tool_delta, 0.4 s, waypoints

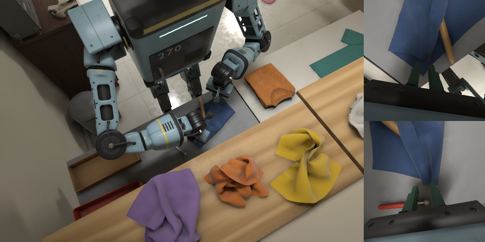R 6 987 308, 0 100 0, 85 0 -53, 29. L 116 978 511, -1 100 -1, -89 -1 46, 20. Base. Camera 1045, -5 93 37, 100 6 0

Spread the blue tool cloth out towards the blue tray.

R500503505500500486500 L506514505501498494500 B500500500
